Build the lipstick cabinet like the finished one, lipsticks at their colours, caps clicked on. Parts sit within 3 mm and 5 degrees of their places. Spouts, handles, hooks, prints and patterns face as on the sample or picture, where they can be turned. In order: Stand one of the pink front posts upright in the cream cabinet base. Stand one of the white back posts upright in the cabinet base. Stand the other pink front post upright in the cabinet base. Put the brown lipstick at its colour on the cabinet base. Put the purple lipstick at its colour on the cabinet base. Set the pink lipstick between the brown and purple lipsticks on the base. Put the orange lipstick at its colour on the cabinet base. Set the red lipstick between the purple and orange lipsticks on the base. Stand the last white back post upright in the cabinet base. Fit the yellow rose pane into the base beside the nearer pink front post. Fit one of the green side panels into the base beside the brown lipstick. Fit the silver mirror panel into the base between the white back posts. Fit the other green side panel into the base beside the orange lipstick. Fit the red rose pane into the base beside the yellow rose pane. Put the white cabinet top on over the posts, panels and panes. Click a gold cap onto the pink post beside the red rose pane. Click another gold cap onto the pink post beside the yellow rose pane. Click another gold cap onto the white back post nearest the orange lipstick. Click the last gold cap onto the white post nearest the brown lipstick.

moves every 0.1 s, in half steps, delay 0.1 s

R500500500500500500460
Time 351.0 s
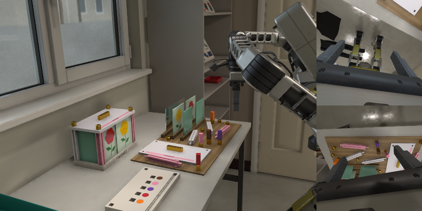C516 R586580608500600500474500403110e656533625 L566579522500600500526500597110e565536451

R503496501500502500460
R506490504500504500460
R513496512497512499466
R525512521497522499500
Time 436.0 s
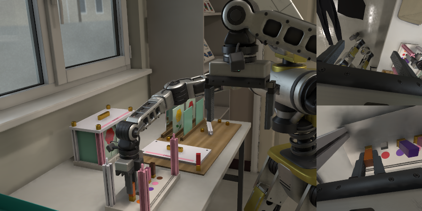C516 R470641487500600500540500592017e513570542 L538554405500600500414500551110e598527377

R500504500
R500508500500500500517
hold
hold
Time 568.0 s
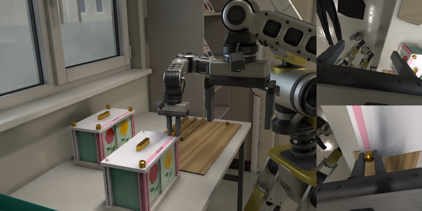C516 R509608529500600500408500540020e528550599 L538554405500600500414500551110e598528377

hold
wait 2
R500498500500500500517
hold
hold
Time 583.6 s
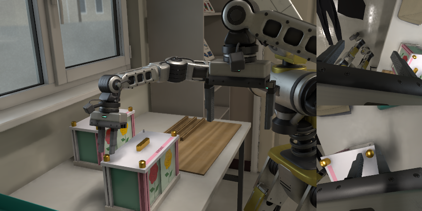C516 R453602480489597476409500541030e512547542 L538554405500600500414500551110e598528377

R500500500500500500470
hold
hold
hold
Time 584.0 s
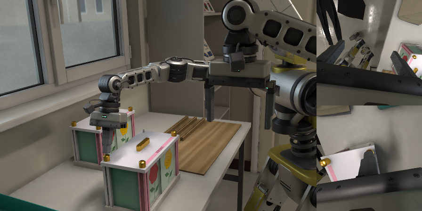C516 R453602480489597476409500541000e512547542 L538554405500600500414500551110e598528377

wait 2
R500502500
R500506500
R500508500
R500510500
R500508500
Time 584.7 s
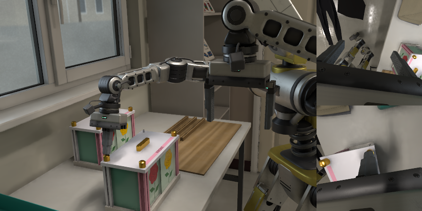C516 R453603480489597476409500541000e512548542 L538554405500600500414500551110e598528377

hold
hold
R500516500
R500524500
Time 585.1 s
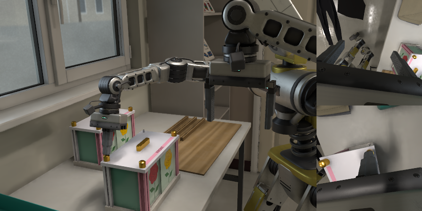C516 R453603480489596476409499541000e512548542 L538554405500600500414500551110e598528377

R501532502
R500538500
hold
R501538502
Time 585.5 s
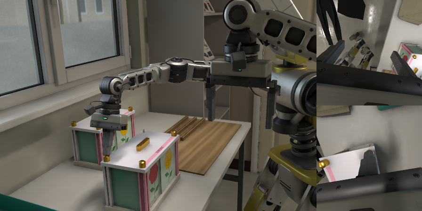C516 R453603480488596475409499541000e512548543 L539554405500600500414500551110e598528377

hold
hold
R499528503
R501516502
R500504500
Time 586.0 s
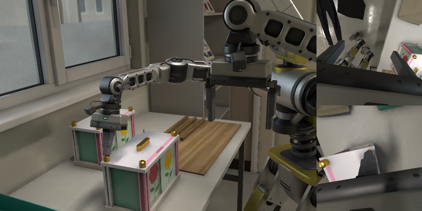C516 R453603480488596476409499541000e512548543 L538554405500600500414500551110e598528377

R500494500501500497529
R500492500
R500494500
hold
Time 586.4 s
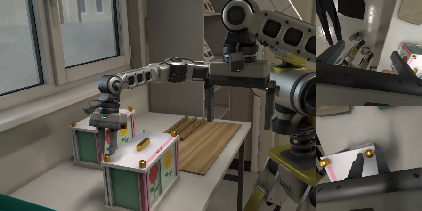C516 R453602480489597476409500541029e512548542 L538554405500600500414500551110e598528377

R500498500
R500488500
R500472500
R501452502e506470498
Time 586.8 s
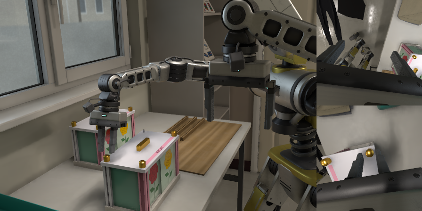C516 R453599480489597476409500541029e512546542 L538554405500600500414500551110e598528377

R503442509
R511448534502502499500
R521466563503506497508
R530484587503506497500
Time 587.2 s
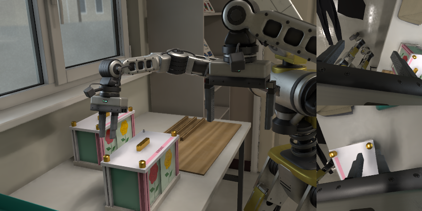C516 R455588488490597478410500543038e513539550 L538554405500600500414500551110e598528377

R536500600503506497500
R538510603505508496500
R539514605504508494500
R539516605504506494500
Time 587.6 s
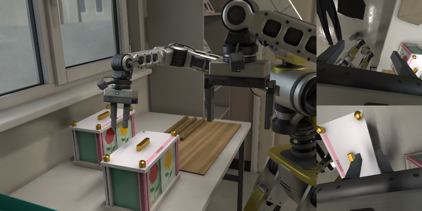C516 R464589510491598481412501547037e517537574 L538554405500600500414500551110e598528377

R536516604505506496500
R537520601505508496500e538504582
R537524601505508496500
R535526602505508496500
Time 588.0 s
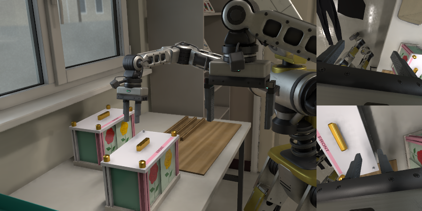C516 R472594532492598484415502552037e526539593 L538554405500600500414500551110e598528377

R537528601505506496500
R536532600505506496500
R536536598505506496500
R534540598505508496500
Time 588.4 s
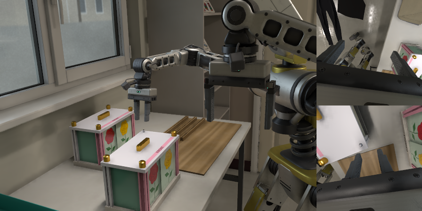C516 R480601554494599488418502557037e538545608 L538554405500600500414500551110e598528377

R534542598505508496500
R535544596505506496500
R534546594505506496500
R534550592505508496500
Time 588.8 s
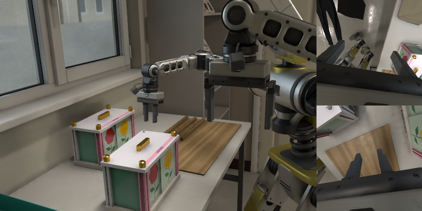C516 R488610575496600491421502561037e551552618 L538554405500600500414500551110e598528377

R533552590506506498500
R533554590506506498500
R531556591506506498500
R531556591505506496500
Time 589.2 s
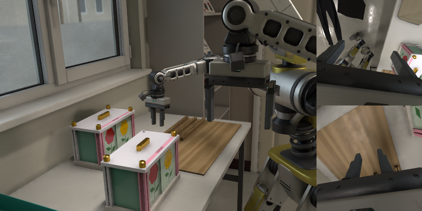C516 R494620593497600494424502564037e561556622 L538554405500600500414500551110e598528377

R532556588504508499500
R532556588504508499500e541518506
R532556586506506498500e532518505
R526556578504506499500
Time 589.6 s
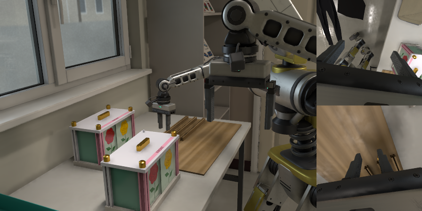C516 R502634614499600498427501569037e572561625 L538554405500600500414500551110e598528377

R525554568504504499500
R517542545504502499500
R508530521502502499500
R500516506
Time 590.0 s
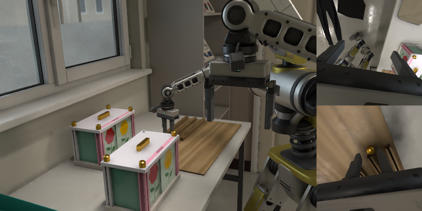C516 R506644625500600500429500570037e573561625 L538554405500600500414500551110e598528377

hold
hold
hold
R500512500
R498526501e485490499
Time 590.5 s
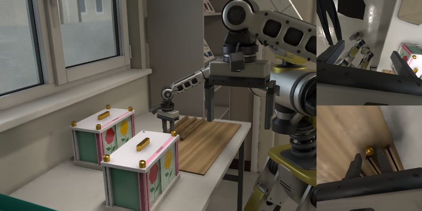C516 R506645625500600500429500571037e572561625 L538554405500600500414500551110e598528377

R498532501e480490497
R499530498501498502500e482496498
R500518500e491498499
hold
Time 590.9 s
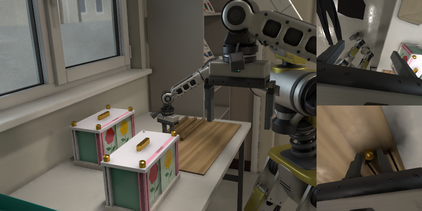C516 R506651625500600500429500570037e568560624 L538554405500600500414501551110e598528377

hold
R500498500500500500463
hold
R500500500
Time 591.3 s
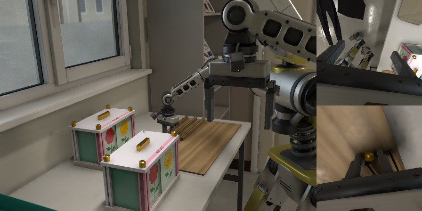C516 R506651625499600500429499570020e568559624 L538554405500600500414500551110e598528377

hold
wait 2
R500488500
R499476496
R497466486500502500500
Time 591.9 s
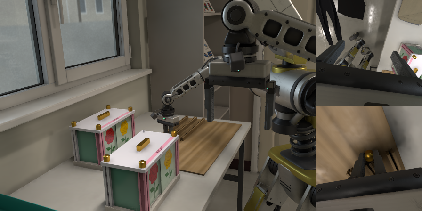C516 R506650625500600500429499570020e570559625 L538554405500600500414501551110e598528377

R492460471
R483454447500504500500
R476450424
R474448412499504498500
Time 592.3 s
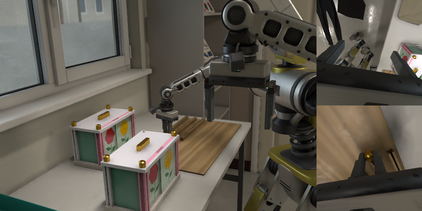C516 R503640616499600500430499572020e570559625 L538554405500600500414500551110e598528377

R473448410499506498500
R471450408500506500500
R472450406500504500500
R472450406500504500500
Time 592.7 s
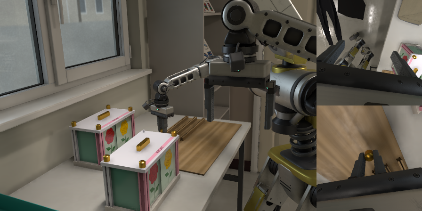C516 R497629596500600501433499574020e561557622 L538554405500600500414501551110e598528377

R473450408500506500500
R473450408498506501500
R472450406497504499500e438476465
R472450406499504498500e434472458
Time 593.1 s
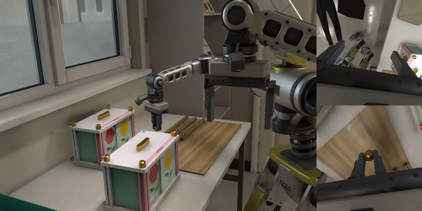C516 R491618576499600500436499577020e548554616 L538554405500600500414501551110e598528377

R470450407500506500500e436468453
R473452408500506500500e438472448
R473452410500506500500
R473462416
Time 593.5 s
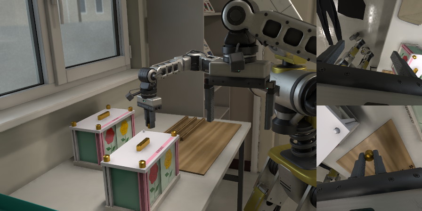C516 R485607555500600501439500579020e534547605 L538554405500600500414501551110e598528377

R478474427498504501500
R487490452
R494504477
R497508492
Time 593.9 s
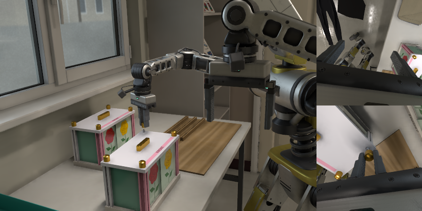C516 R480603542500600500441500581020e527545597 L538554405500600500414500551110e598528377

hold
R500500500
hold
R500500500
R498506501
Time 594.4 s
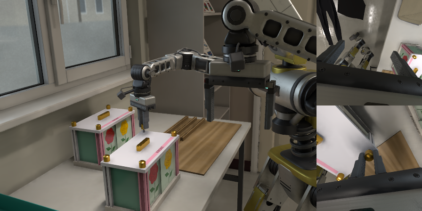C516 R480603542500600500441500581020e527546597 L538554405500600500414500551110e598528377

R499512503
R501514502
R500512500
hold
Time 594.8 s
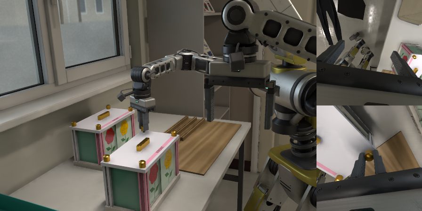C516 R480606542500600500441500581020e527547597 L538554405500600500414500551110e598528377

R500502500
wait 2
R500508500
R500518500
R500522500
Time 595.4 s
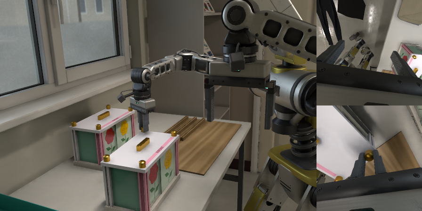C516 R480607542500600500441500581020e527547597 L538554405500600500414500551110e598528377

R501528502
R501528502501500497500
hold
R503520503
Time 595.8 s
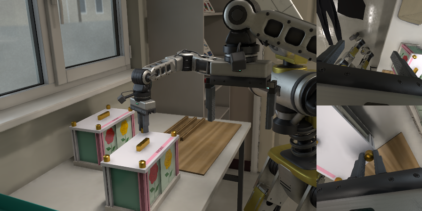C516 R480608541499600500441500581020e526547597 L538554405500600500414500551110e598528377

R503514503
R501510502
R501506502
R501504502
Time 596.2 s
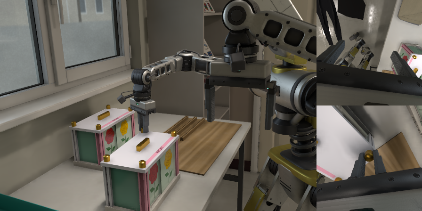C516 R480608542499600500441500581020e526547597 L538554405500600500414500551110e598528377

hold
hold
R501500502
R501498502
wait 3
R500498500500500500517
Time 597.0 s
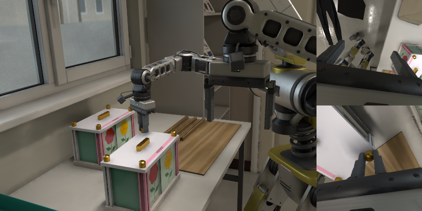C516 R480608542500600500441500581020e526547597 L538554405500600500414500551110e598528377

hold
hold
R502500499
R502494499
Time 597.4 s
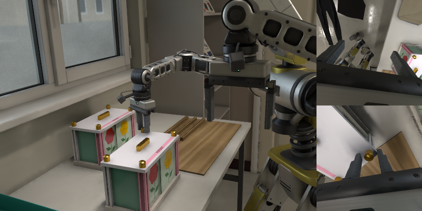C516 R480607542500600500441500581037e527547597 L538554405500600500414500551110e598528377

R500482500
R500468500
R503456501
R518454502e508478505
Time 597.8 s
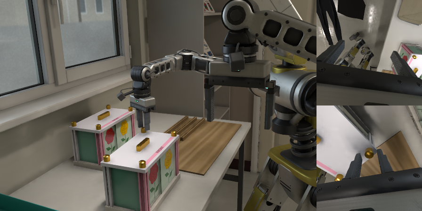C516 R480602542500600500441500581037e527545597 L538554405500600500414500551110e598528377

R544460505
R570466506
R588470508
R600472510502500499540
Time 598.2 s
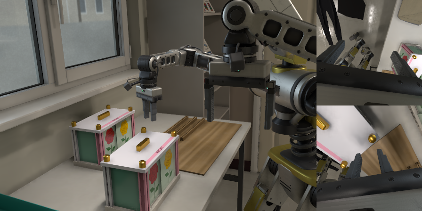C516 R491594543499600500441500581037e533543604 L538554405500600500414500551110e598528377

R602470512502500499540
R600472510499500498540
R591476509499500498538
R573480507
